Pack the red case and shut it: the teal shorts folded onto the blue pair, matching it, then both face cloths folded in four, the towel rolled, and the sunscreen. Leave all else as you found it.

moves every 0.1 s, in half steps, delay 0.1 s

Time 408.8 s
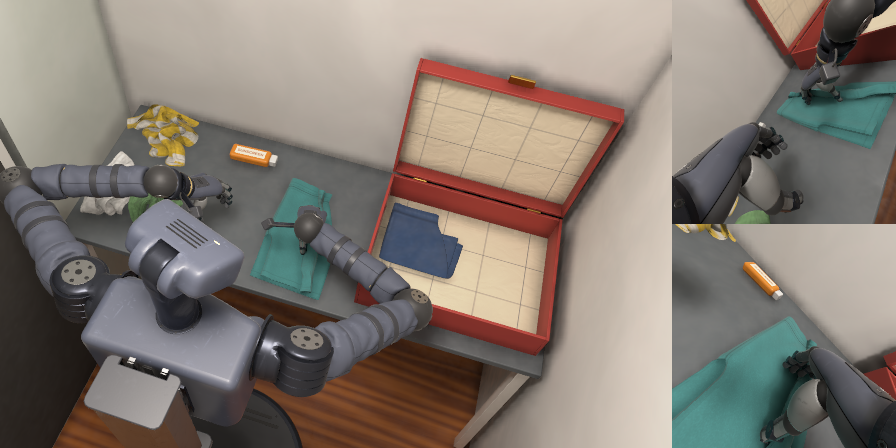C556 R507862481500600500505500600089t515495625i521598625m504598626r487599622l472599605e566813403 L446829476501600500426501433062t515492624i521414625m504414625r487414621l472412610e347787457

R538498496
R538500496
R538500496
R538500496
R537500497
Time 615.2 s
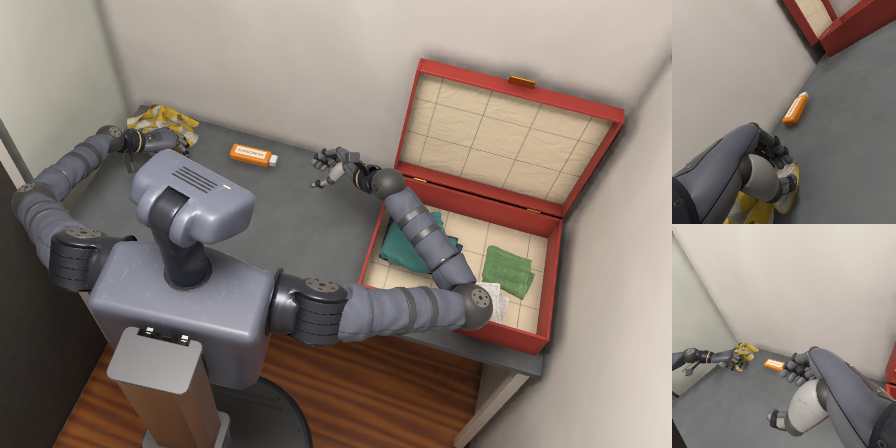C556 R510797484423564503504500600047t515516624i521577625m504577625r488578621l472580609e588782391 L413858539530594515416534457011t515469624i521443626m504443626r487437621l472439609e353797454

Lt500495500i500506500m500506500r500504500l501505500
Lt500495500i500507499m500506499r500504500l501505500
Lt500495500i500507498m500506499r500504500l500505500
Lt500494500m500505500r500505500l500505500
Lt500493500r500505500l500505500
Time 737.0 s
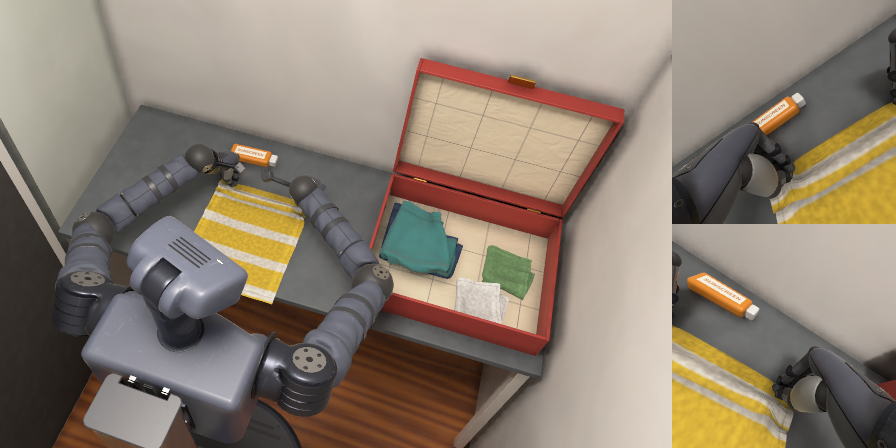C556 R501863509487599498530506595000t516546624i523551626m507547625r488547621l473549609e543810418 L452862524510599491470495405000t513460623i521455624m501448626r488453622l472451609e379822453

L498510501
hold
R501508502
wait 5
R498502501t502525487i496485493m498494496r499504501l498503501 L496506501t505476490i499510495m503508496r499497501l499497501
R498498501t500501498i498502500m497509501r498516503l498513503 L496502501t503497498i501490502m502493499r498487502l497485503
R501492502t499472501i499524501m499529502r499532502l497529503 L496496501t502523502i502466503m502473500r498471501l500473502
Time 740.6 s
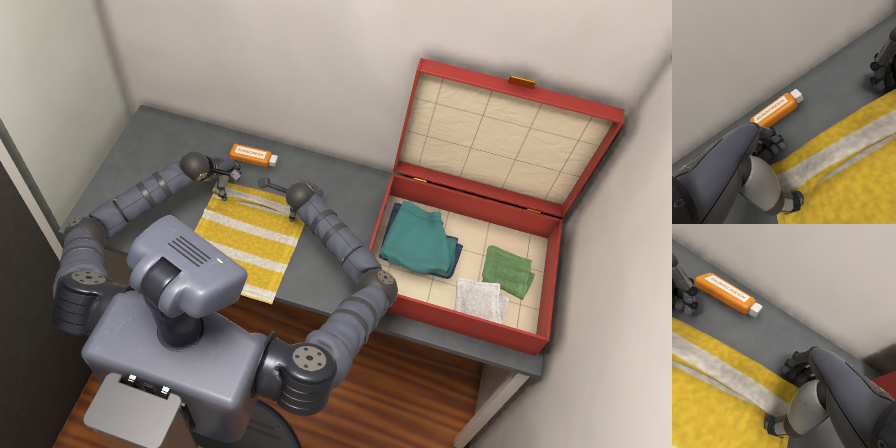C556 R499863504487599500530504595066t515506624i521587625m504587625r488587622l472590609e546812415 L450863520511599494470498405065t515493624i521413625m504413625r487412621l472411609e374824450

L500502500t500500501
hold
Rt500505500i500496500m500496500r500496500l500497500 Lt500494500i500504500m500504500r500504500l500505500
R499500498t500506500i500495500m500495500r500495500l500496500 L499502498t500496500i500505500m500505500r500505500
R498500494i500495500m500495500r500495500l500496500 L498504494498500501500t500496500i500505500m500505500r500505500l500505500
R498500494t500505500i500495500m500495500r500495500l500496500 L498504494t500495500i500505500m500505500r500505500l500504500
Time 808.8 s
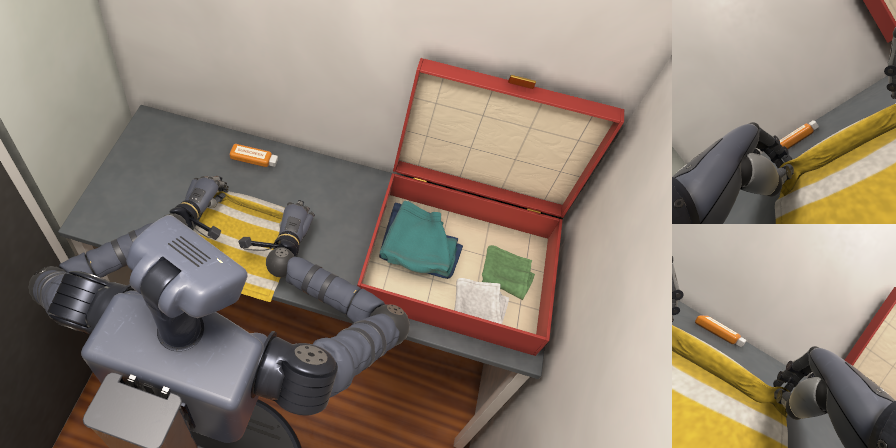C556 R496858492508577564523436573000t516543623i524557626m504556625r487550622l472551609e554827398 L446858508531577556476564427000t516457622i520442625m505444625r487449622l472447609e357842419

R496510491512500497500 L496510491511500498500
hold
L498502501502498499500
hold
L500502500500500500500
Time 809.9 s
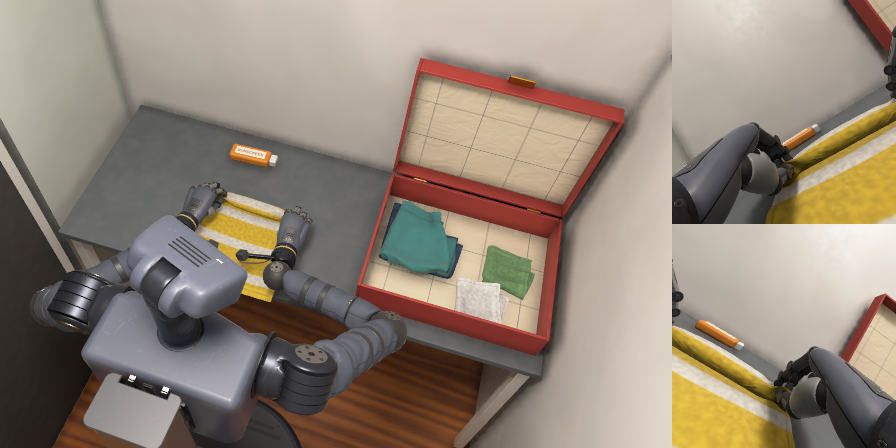C556 R496859491509572569522431569002t516542623i522559626m504559625r487557622l471558610e553829397 L445859507533572562478569431001t517458622i521441625m504442625r487443622l472441609e358844414

R499496498t499482502i498510499m500510500r501507499l501508499 L501496497t498518502i500491500m500490500r500489500l500491500
R499496498m500506500r500505499l501506499 L501494497l500494500
R499496498t500496500i500502499m500502500 Lt500504500i500498500m500499500
R499496498 L499496498
Ri500499500m500499500 Lt500499500
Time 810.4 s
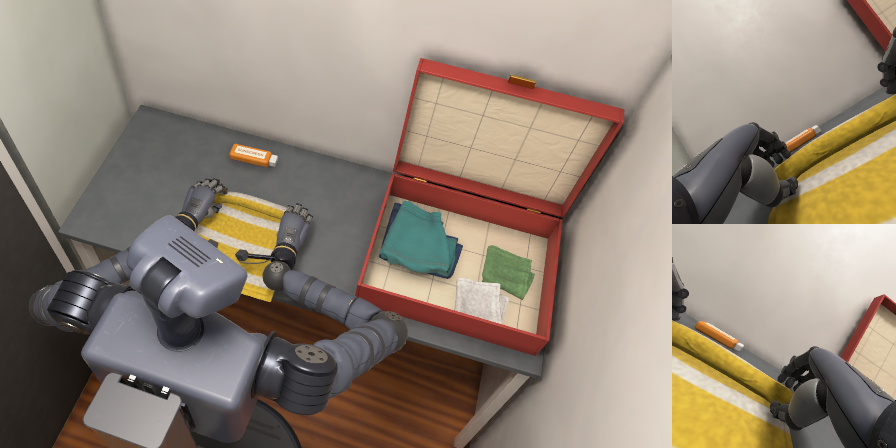C556 R496858490509572569522431569028t515526624i521568625m504568625r487567622l472570609e553829397 L445858506532572562478569431027t515475624i521432625m504432625r487432622l472430609e357844414

hold
hold
R496494491498500501500t500498500i500502500m500503500r500503500l500503500 L499494491497500499500t500502500i500498500m500497500r500497500l500497500
R493488483494498502500 L496488483496500501500
R495482484488500503500 L495480484489500502500
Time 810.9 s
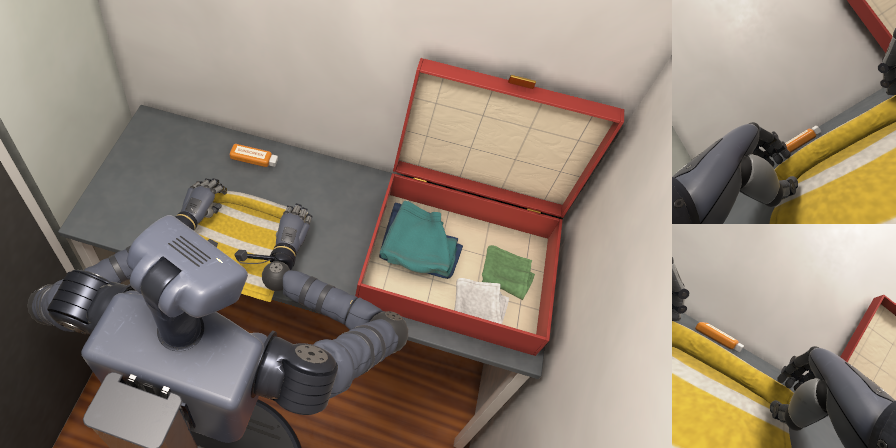C556 R495857488509573568522432570030t515525624i521569625m504569625r487570622l472572609e554828396 L445857504532573561478568430030t515475624i521431625m504431625r487430622l472428609e356843414

R500476493482500505500i500501500 L497476492482500505500
R502476503476500507500e510470519 L501476504475500509500
R505476511471500510500e509464525 L503478512471500510500
R504478514469500511500e505466526 L504480514469500511500
R505482516468500509500 L505482516469500511500
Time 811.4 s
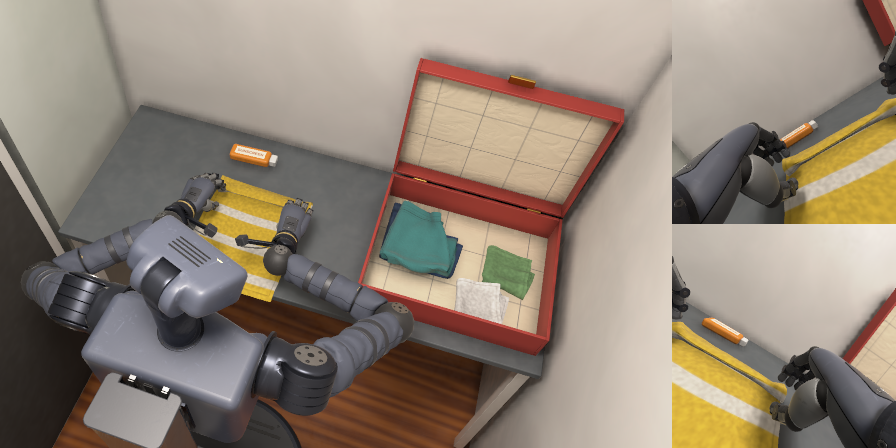C556 R495851488503587549527452584031t515524624i521570625m504570625r487571622l472573609e556821401 L445851505526587542474548417031t515476624i521430625m504430625r487429622l472428609e353833428

R504488517468500509500 L505488516468500509500
R504494517469500511500 L507494517468500509500
R505498518471500510500 L507496517469500511500
R508498519471500510500 L507498517469500511500
R509498521468500509500 L506498520468500509500e533474543
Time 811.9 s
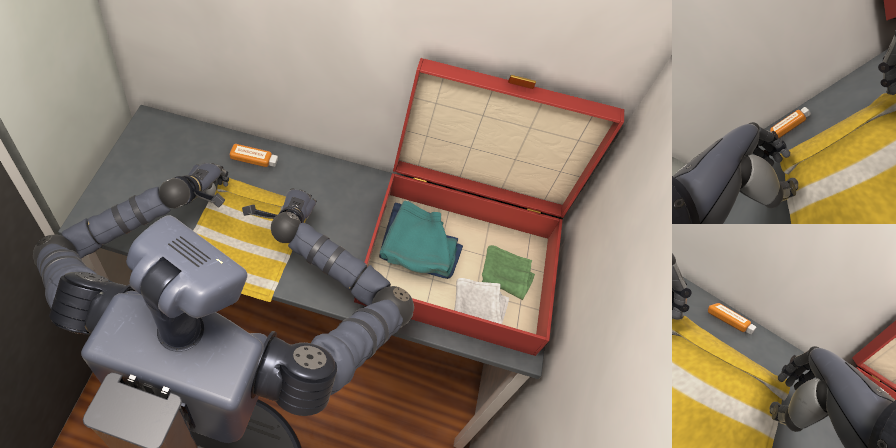C556 R496850492494597522530481594031t515524624i521570625m504570625r487571622l472573609e555815408 L446850508517597514471519406031t515476624i521430625m504430625r487429622l472428609e360826441

R507498522468500509500 L507498522469500508500
R505498523471500510500 L507498524471500510500
R507500522471500510500e482474527 L508500523471500510500
R508500519477500508500 L508498519477500508500
R504498514484500505500 L504500514483500507500
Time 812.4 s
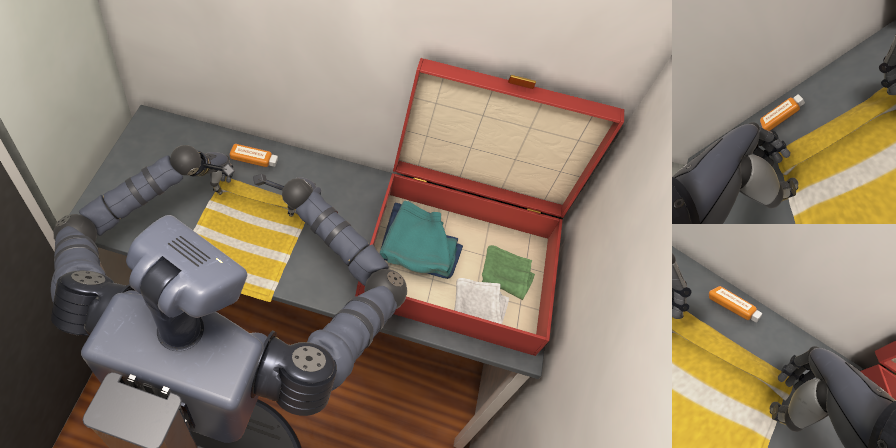C556 R497849497485599494530510595031t515524624i521570625m504570625r487571622l472573609e550808415 L448850513509599487470490405031t515476624i521430625m504430625r487429622l472428609e371820451

R502500506491500501500
R501498502497500499500 L500498500498500501500
hold
hold
hold
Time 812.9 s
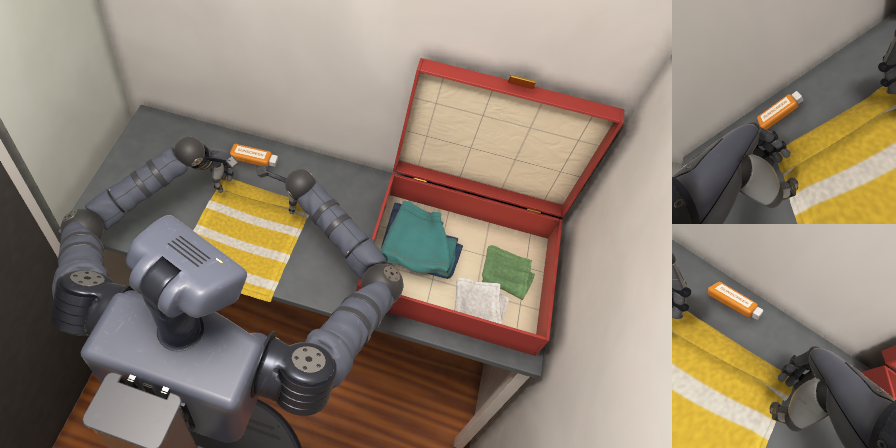C556 R498849498484598490530514594031t515524624i521570625m504570625r487571622l472573609e549807416 L448849513507598483470486406031t515476624i521430625m504430625r487429622l472427609e373819453

hold
R501500509t500503500i500499500r500499500l500499500 L502500511t500497500i500501500r500501500l501501500
R505500518t501507499i500497500m500499500 L506500520t501493499i500503500m500501500
R509502528t501500500i500499500 L509504528t500498500i500501500
R512506533t500498500i500501500 L510506534502500499500t500502500
R509510532 L510508534i500499500
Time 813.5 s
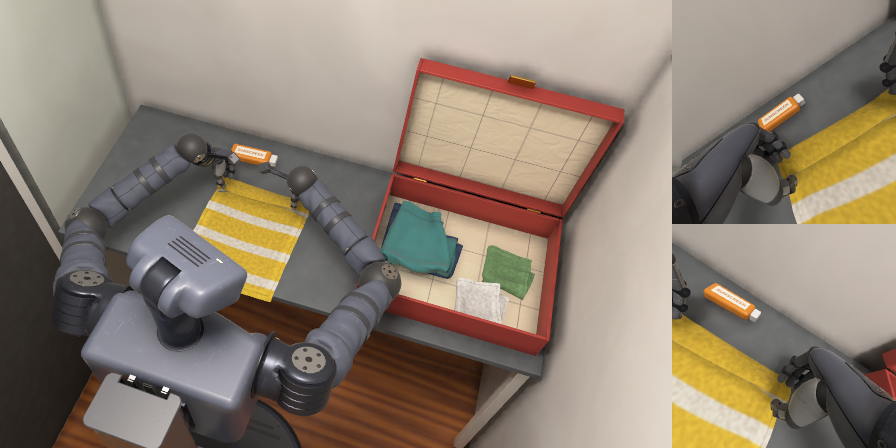C556 R499850502484598490530514594027t516527624i521568625m504570625r487570622l472572609e546806418 L449850518507598483470486406026t515472624i521432625m504431625r487430622l473428609e377819455

R509510528500502500500 L508510531
R508512523 L508510523
R508514519 L508512519
R505522516 L505522516
R504530514 L504530514502500499500
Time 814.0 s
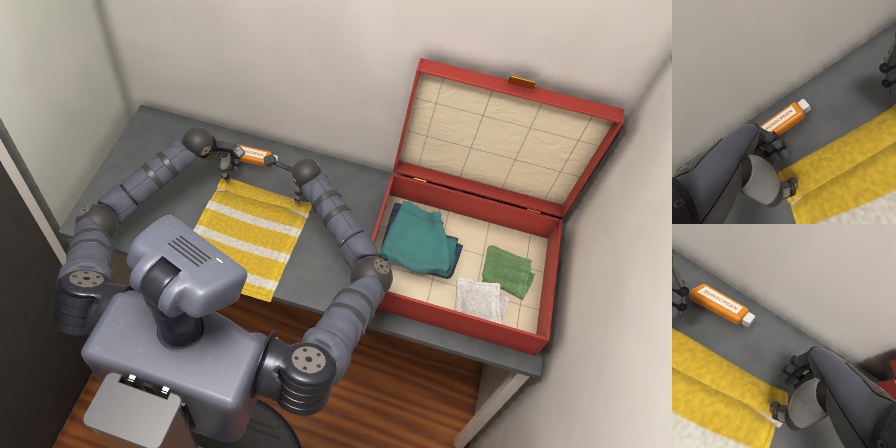C556 R501853509484598490530514594030t515525624i521569625m504569625r487570622l472572609e541807420 L451853525508598484470487406029t515475624i521431625m504431625r487430622l473428609e382818456

R503534508 L501534509
R499534503 L499534503
R498526501 L502526499
R500518500 L502518499
R502510499 L500510500
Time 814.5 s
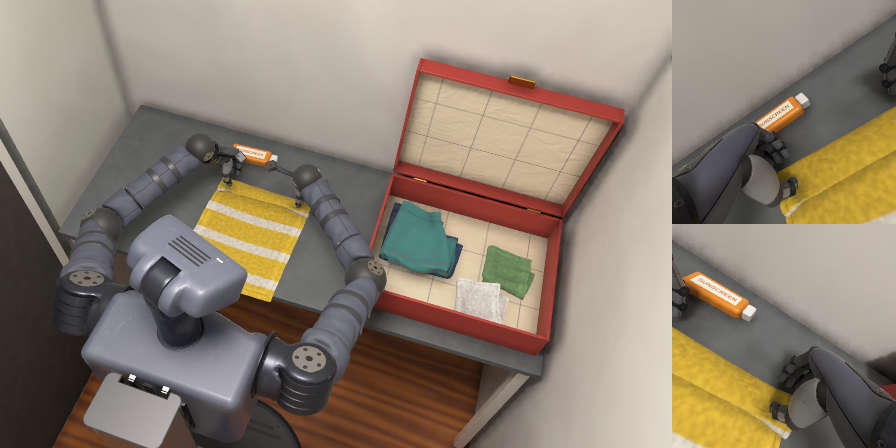C556 R502861511484598490530514594030t515525624i521570625m504569625r487570622l472572609e539810420 L452861527508598484470487406029t515475624i521431625m504431625r487430622l473428609e384821455

hold
hold
R500502500t500499500 L500502500
R500504500 L500504500t500501501
hold
Rt499499501 L500504500
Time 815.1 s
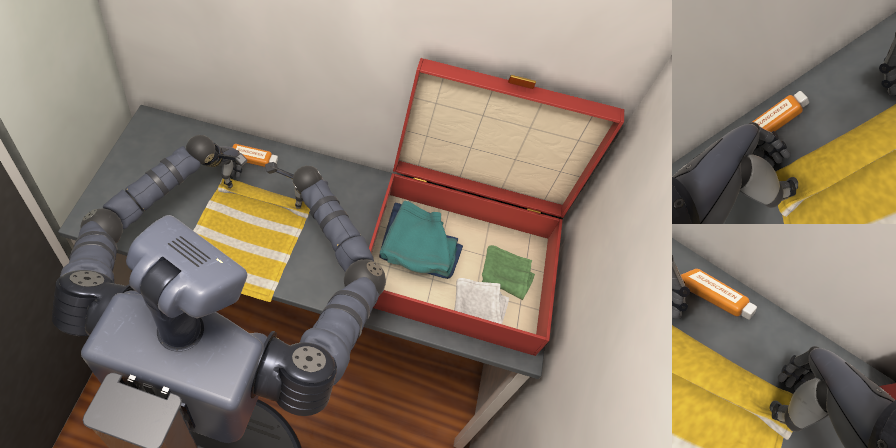C556 R502862510484598490531514594030t516525624i521570625m504569625r487570622l472572609e539810420 L452862527508598484470488405029t515475625i521431625m504431625r487430622l473428609e384821455

R499504498 L501506497
Rt499498501
R500504500
L500506500
hold
Rt499497500
Lt500502500
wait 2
R499504498497500502500t500504500i500496500m500496500r500495500l500495500 L499506498498500501500t500496500i500504500m500504500r500506500l500505500
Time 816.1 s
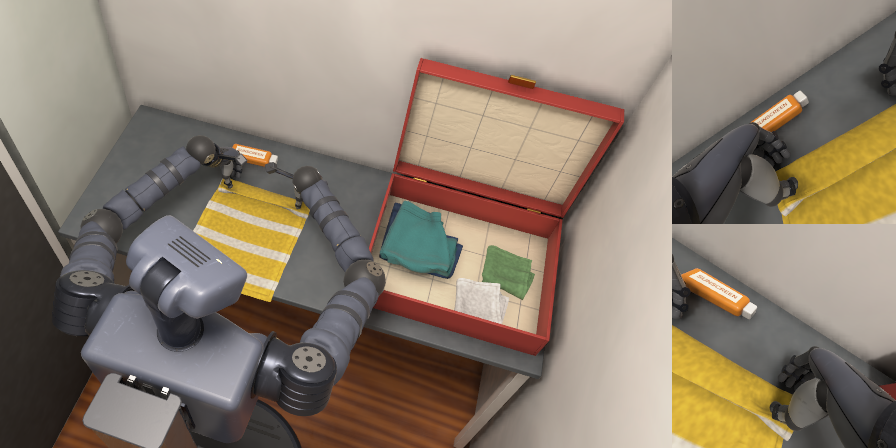C556 R502862510484598490531514594030t515524624i521570625m504569625r487570622l472572609e539810420 L452862527508598484470488405029t515475624i521431625m504431625r487430622l473428609e384821455

R499504498495500503500t500505500 L498506497
R499504498494500502500i500496500m500495500r500495500l500495500 L499506496497500502500t500496500i500504500m500504500r500506500l500505500
R501504497494498502500t500504500i500496500m500495500r500496500l500496500 L498508497497500502500t500495500i500504500m500504500l500504500
R499504498492498503500t500502499i500499500m501500500r500496500l500496500 L498508497497500502500i500504500m500504500r500502500
R499504498492500503500t501513496i500494498m500497499r500496500l500496500 L498508497497500502500t501492498i500503499m500501499r500503500l500504500
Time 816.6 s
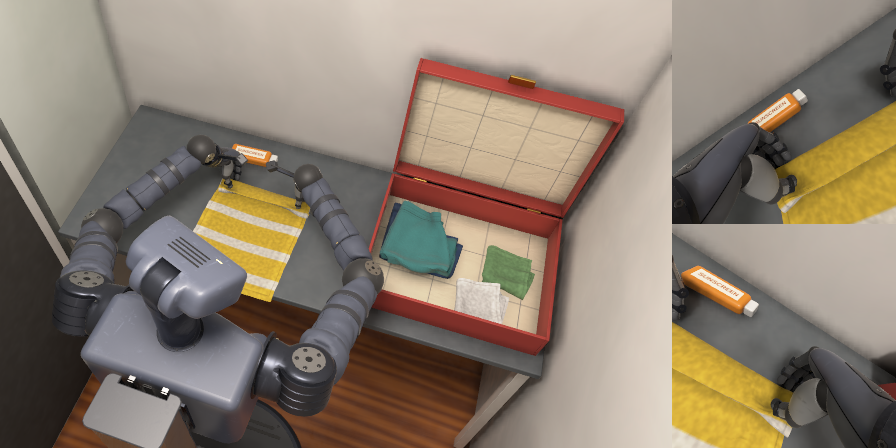C556 R502863509482597485530520593019t516530624i521564625m504563625r487563622l472565609e538809421 L452863526507598482470485406019t515471624i521437625m504436625r487437622l473435609e384821455

R499504498494500502500t502523492i500488496m500495498r500497500l500497500 L498508497496500501500t502481494i499509497m500504498r500505500l500505500
R500504500494500502500t502524491i500488496m500493497 L498508497496500501500t502476491i499512496m500506498
R500502500t501514495m500496499 Lt502482493i500509497m500505499
Rt501510496i499493498m500496499r500498500l501498500 L499506498t501490496i500506498
Rt500507498i499494499m500497500 Lt501493498i500505499m500501500r500501500l500501500
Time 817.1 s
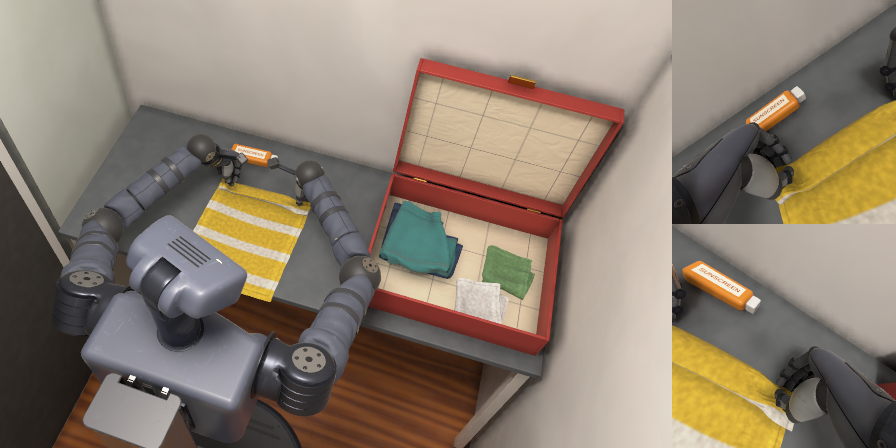C556 R501863509481596480529525592003t517542621i521559624m504561624r487559622l472561609e536809422 L451863525506598479470482406003t516459621i521442624m504441624r487442622l473440609e384821455

Rt500505499i499495499r500498500l500498500 Lt500495499i500504499
Rt500502500i500496500r500498500l500498500 Lt500498500i500503500r500502500l500502500
Rt500504499i500496499r500498500 Lt500497499i500504499
Rt501514495i500490497m500494498r500498500l500498500 Lt501487495i499510497m501504499
Rt502523489i499486495m501491497 Lt502477489i499515494m501507497
Rt502523488i499485494
Rt502523489m501491497r500498500l500499500 Lt503477489m500506498r500501500l500501500
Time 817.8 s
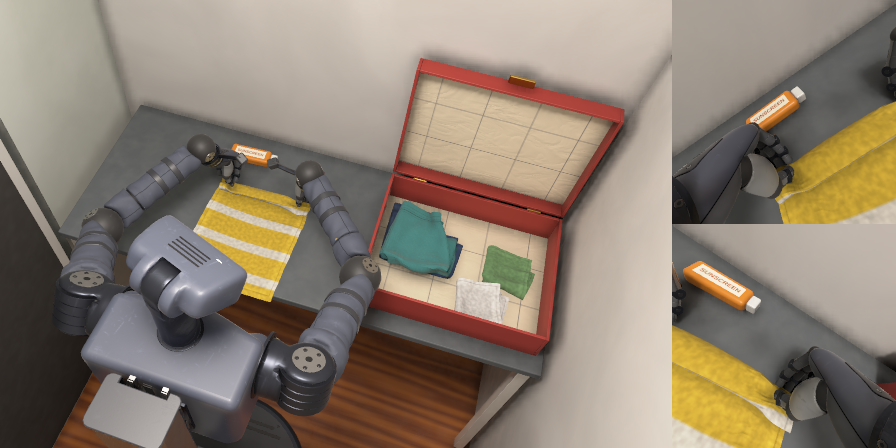C556 R501863509481596480529525592002t517542622i520558625m504559625r487556622l472557609e536809422 L451863525507598480470482406001t516459622i521442624m504443624r487444622l473443609e384821455

Rt502523488l500499500 Li499515494
Rt502523488i500484493m500491496 Lt502476488i499516494m500506498r500502500l500501500
Rt502524488i500483494r500499500l500498500 Ll500501500
Rr500499500 Li499517494m500506497l500501500
Lm500507497l500501500
Rt501524488i498482493m500492497r500498500 Lt502475488r500501500l500501500
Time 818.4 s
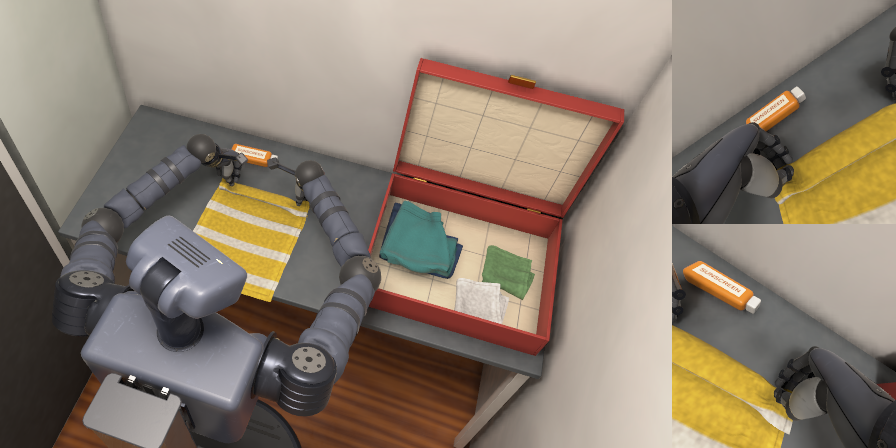C556 R501863509481596480529525592000t518544622i523559626m504556624r487553622l472555609e536809422 L451863525507598480470482406000t516459622i522442625m504444624r487447622l472445609e384821455

Rl500499500 Ll500501500
R502496499503500498500 L496502498501500502500i498517493r500501500l500501500
R501490497509500496500i497481493m501492497 L495496496503500501500t502474487i498518493m501507497r500501500l500501500
R501484494516500495500r500499500l500499500 L496490493506500498500l500501500
R499480491520500494500m501491496 L494484492511500498500
R498480487523500492500t501519490i496485493m501490496r500499500l500499500 L492482488517500496500r500501500l500501500
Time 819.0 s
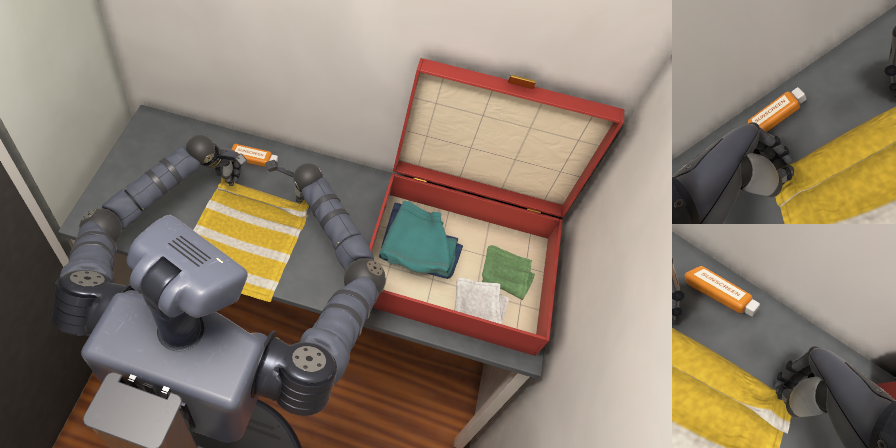C556 R501860508484598489530516594000t518549620i524554625m503556625r487551622l472553609e542810418 L451861524507598483470486406000t517458622i522442626m504445624r487448622l472446609e381822454

R497484485523500492500r500499500 L493482486522500493500
R496486483523500492500l501499500 L495486484523500492500
R496488483523500492500t502520489i499483492 L493488486524500493500i498519492
R496492483524500493500r500499500 L493490486524500493500
R496494483524500493500e522512478 L493492483525500491500m500507497
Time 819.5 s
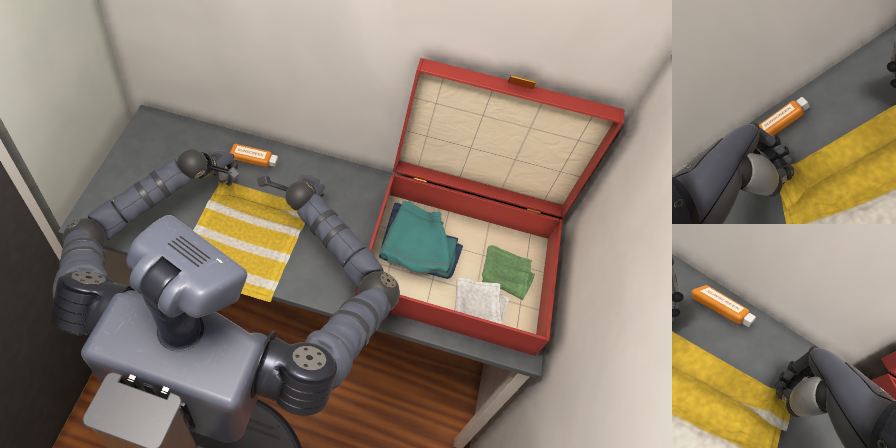C556 R500856505491599512530492595000t518549620i523555625m503556626r487550622l473552609e549814412 L450857521513599504470508405000t517458622i522442626m504445624r487449622l472447609e371826447

R494494480523500492500i496484493l500499500 L492494481525500491500
R494494480523500492500 L492494481523500492500
R493498478523500492500 L494496480524500493500
R493500478523500492500m501490495 L493500478524500493500
R493504478523500492500 L492502477523500492500
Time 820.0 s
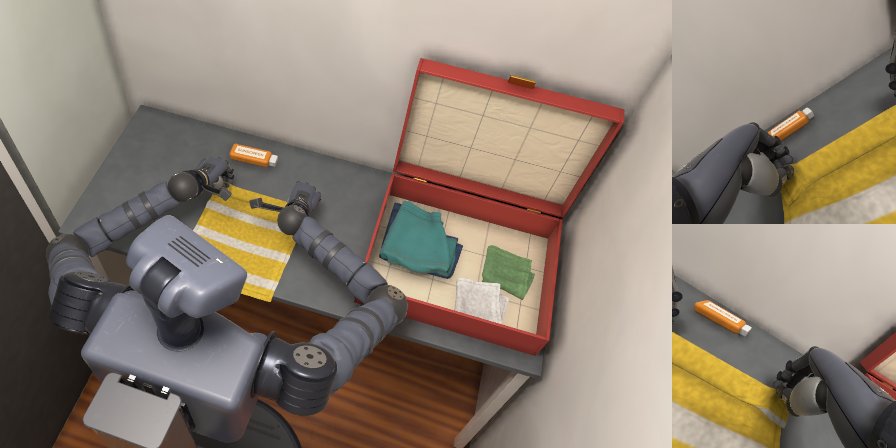C556 R499855500498594534529468590000t518550620i524555625m503556626r487549622l473551609e553819406 L448855516520594527471532410000t517457622i522442626m503445624r487449622l472447609e363831438

R495504477524500493500 L490504478523500492500
R493508476524500493500 L492508477523500492500
R493510476523500492500e502522477 L493510476523500492500
R493512476523500492500e501520480 L493512476524500493500t502475487
R492512477522500493500t501519490 L492512477524500493500r500501500
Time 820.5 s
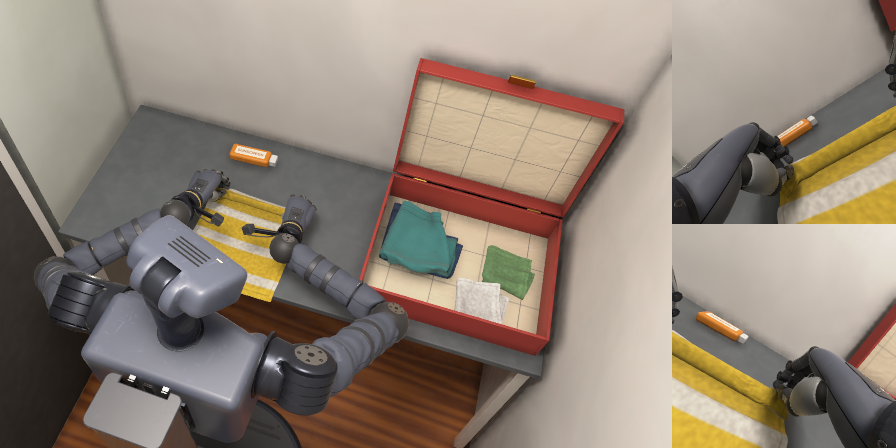C556 R497856495505584554526446580000t518550620i524555625m503556626r487549622l473551609e554826399 L447856511527584547474553419000t517457622i522441626m503445624r487449622l472447609e358839425

R492514477522500493500 L492514477522500493500e494528447
R492514477520500494500 L492514477520500494500
R493512476514500496500 L492512477514500496500
R495510477508500497500 L492510477508500497500
R495508482504500499500 L493506483506500498500
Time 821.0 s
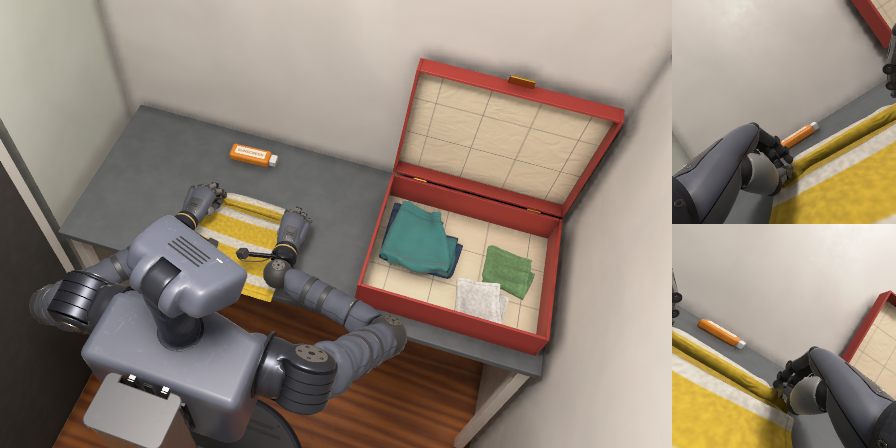C556 R495859489509573568522432570000t518551620i524555626m503556626r487549622l473551609e553832394 L445859505532573560477567430000t517457622i522441626m503445624r487449622l472447609e357845412

R496504486503500498500 L494504487
R497504492
hold
hold
hold
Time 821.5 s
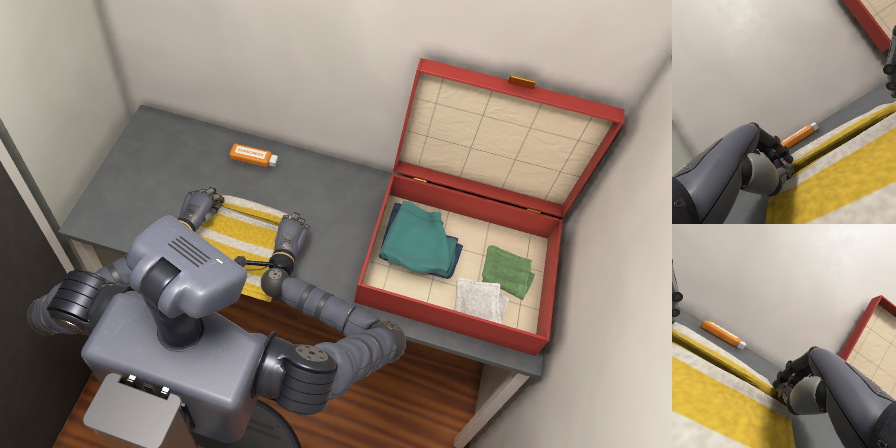C556 R494859486509572569521431569000t518551620i524555626m503556626r487549622l473551609e553833393 L444860502532572562478569431000t517457622i522441626m503445624r487449622l472447609e357846409

R502504503497502502500
R503506505492502503500
R503508505491500504500
R502510506492500503500
hold
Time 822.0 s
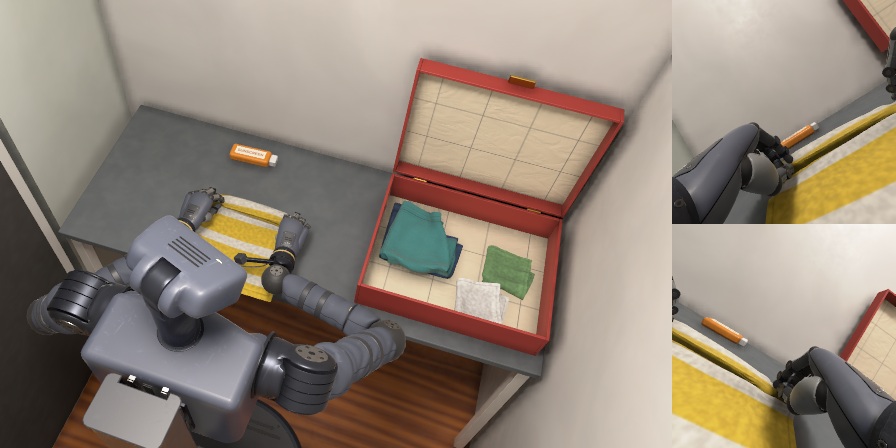C556 R495861487508575565524435572000t518552620i525555626m503556626r487549622l473551609e553832393 L444860502532572562478569431000t517457622i522441626m503445624r487449622l472447609e357846409

hold
hold
R504502507489500502500t501515491i495484493m502491495r500501500l500501500
R506500513482500505500t499502498i496492496m501496497r500505500l499506500
R507498517480500506500t498487503i498501499m501503499r500511500l500507500e506478520
R507496517482500505500t497482505i499504500m500505500r500510500l500509500 Ll500501500
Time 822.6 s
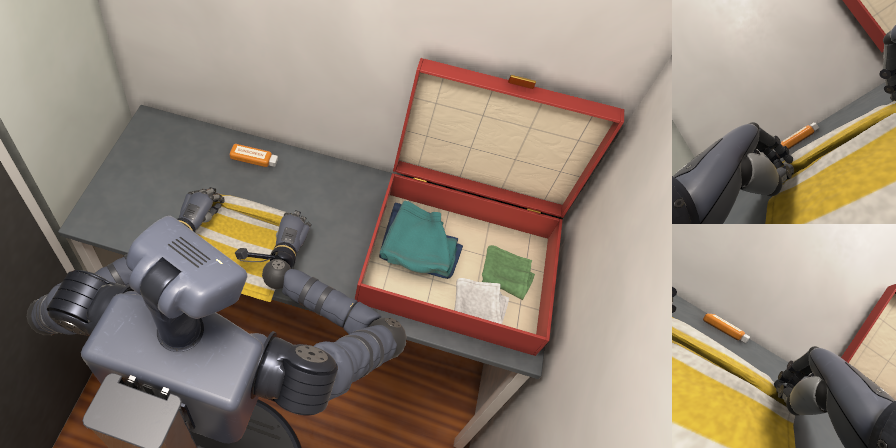C556 R495861488506581559525442578000t518551620i522557626m503556625r487552622l472554609e553830396 L444860502532572562478569431000t517457622i522441626m503445624r487449622l472447609e357846409

R507496514482500505500t497479505i499504500m501506500r500507500l500507500
R506494513482500505500t496479505i499505500m501505500l500505500
R502496511488500503500t498489502i500502500m500501500
Rt500499500
Rt501504499
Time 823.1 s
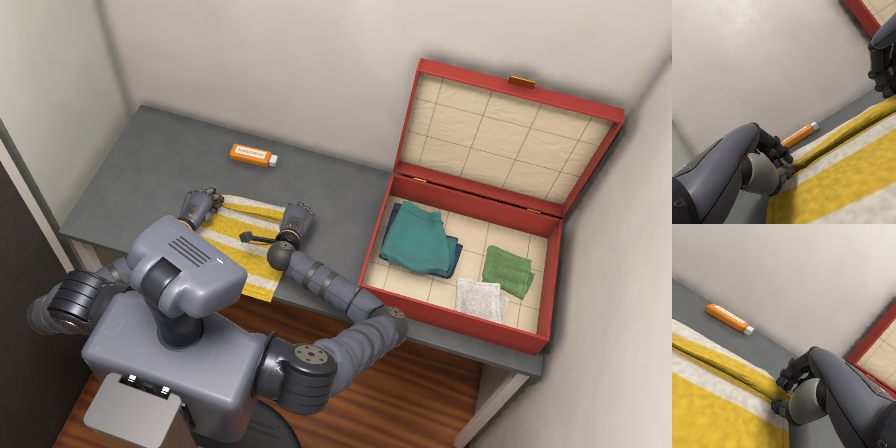C556 R496860491503588547527454585019t514528625i521562625m504562625r487561622l472563609e554826399 L444860503532572562478569431000t517456622i522441626m503445624r487449622l472448609e357846409

Rt501505499i500499500
hold
R502500503494500502500t500493500i500508500m500509500r500509500l500509500
R503500508486500504500i500509500
R503498512480500506500t500493500m500507500
R502498511477500508500
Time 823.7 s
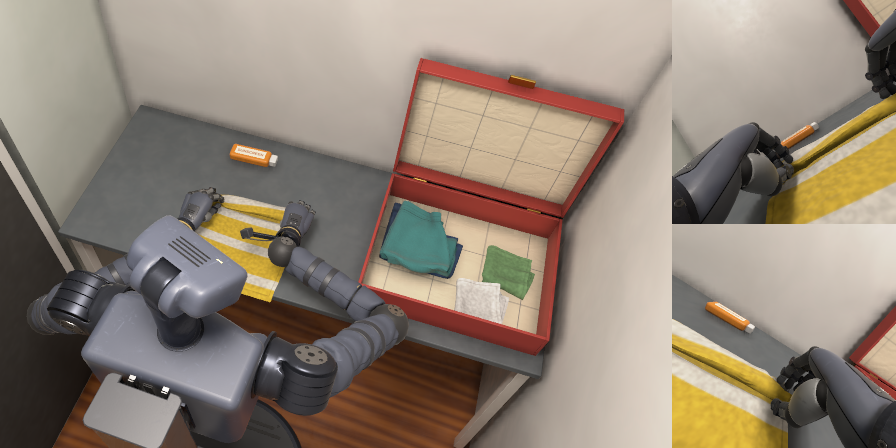C556 R496860492501591541528461588029t515526624i521568625m504569625r487569622l472571609e553824401 L444860502532572562478569431000t517456622i522441626m503445624r487449622l472448609e357846409

R502498511477500508500l500501500
R503500508477500508500e497476521
R503500508477500508500
R503500508477500508500
R502500506478500507500
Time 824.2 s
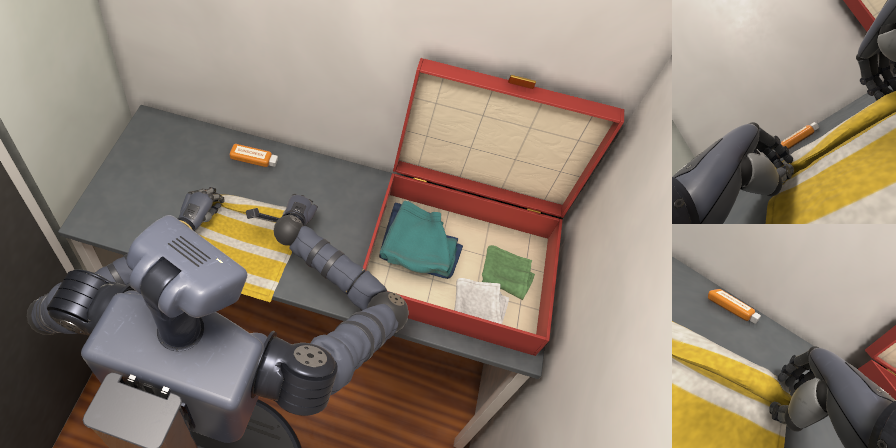C556 R497860494493598520530483594032t515524624i521570625m504570626r487570622l472572609e552819407 L444860502532572562478569431000t517456622i522441626m503445624r487449622l472448609e357846409

R502502503477500505500
R501504504476500507500
R501506504477500508500
R503506505478500507500
R503506505478500507500
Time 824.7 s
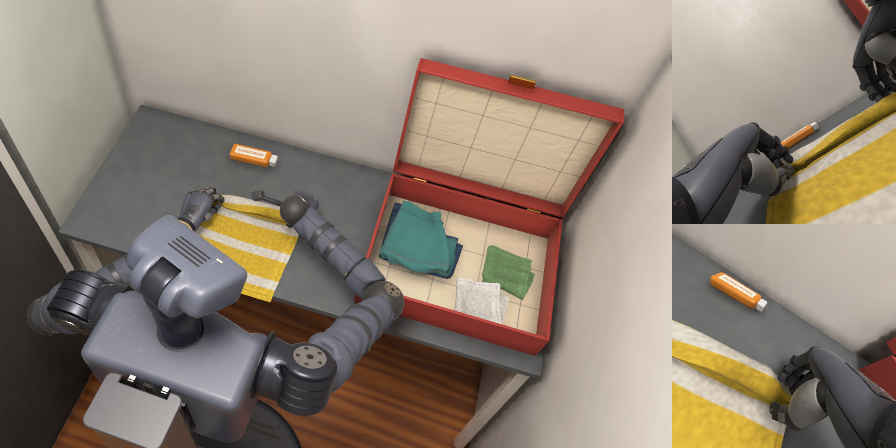C556 R497861494486599498530506595032t515524624i521570625m504570625r487570622l472572609e549816411 L444860502532572562478569431000t517456622i522441626m503445624r487449622l472448609e357846409

R501506502482500505500m500499500
hold
hold
hold
R501502502497502502500m500501500 L503496505492500503500
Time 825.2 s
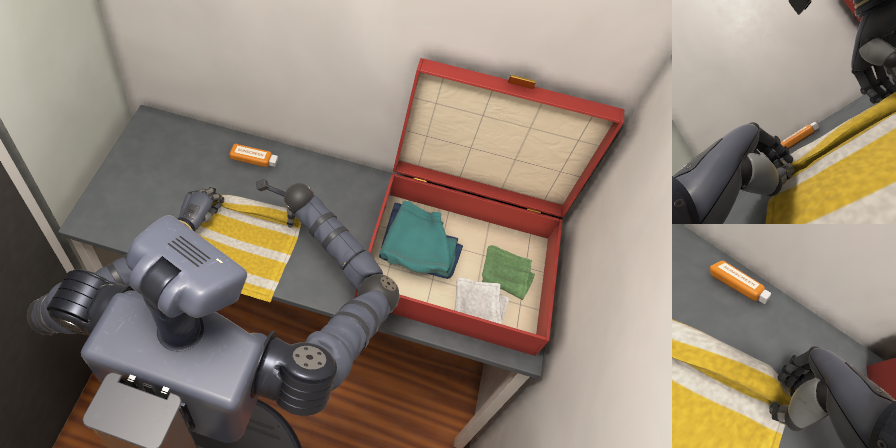C556 R497861494484598488530516594031t515524624i521570625m504569625r487570622l472572609e547815413 L444860502532572562478569431000t517456622i522441626m503445624r487449622l472448609e357846409

R502498503492502503500 L505492511484500505500
R503496505492500503500 L505490516482500505500
R503494505494500502500 L504492514482500505500
R502492506494500502500 L505492511480500506500
R502494506492500503500m500501501 L505494511480500506500
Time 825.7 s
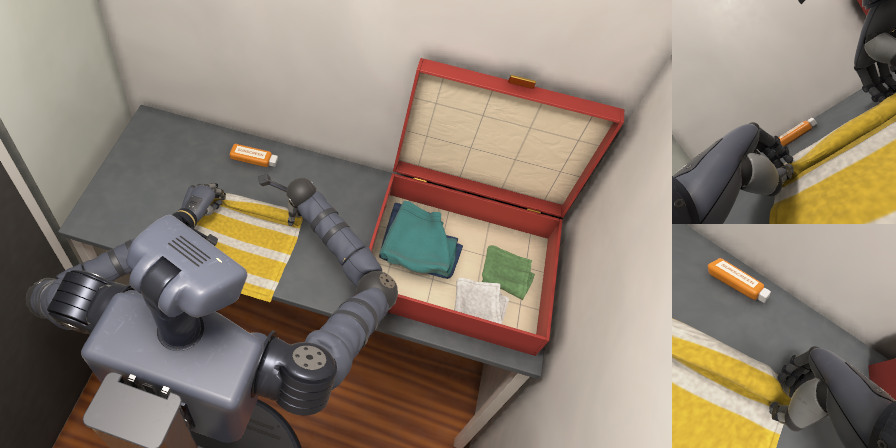C556 R497860495482597482530523593031t515524624i521570625m504570625r487570622l472572609e546813415 L445859505529581551475557422000t517457622i522441626m503445624r487450622l472448609e355839421

R502496506494500502500 L504496514482500505500
R503498508494500502500 L504496514482500505500
R503500508m500499500 L504498514480500506500
R503500508497500502500 L504498514481500508500i498520492
R503500508 L504498514483500507500
